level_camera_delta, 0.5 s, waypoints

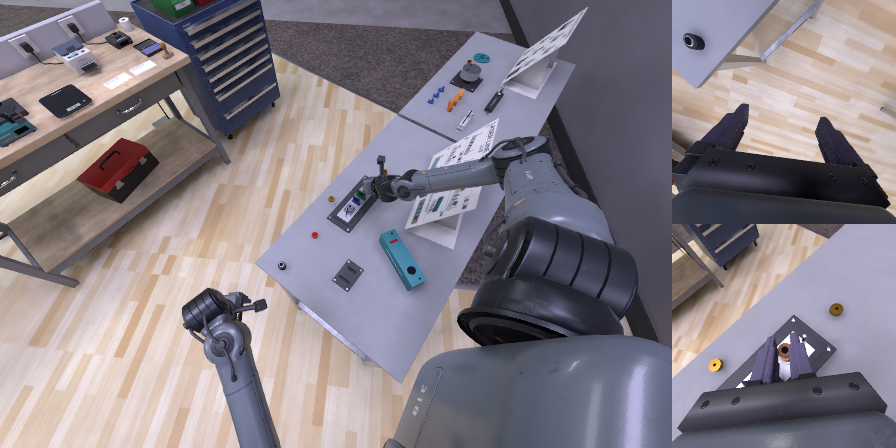R 127 813 628, -19 70 69, 96 0 26, 19. L -256 750 100, 3 100 3, 5 3 -100, 94. Base. Camera 897, 0 88 47, 100 0 0

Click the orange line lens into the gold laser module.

R498510500500499500481 L500500500 B500500500
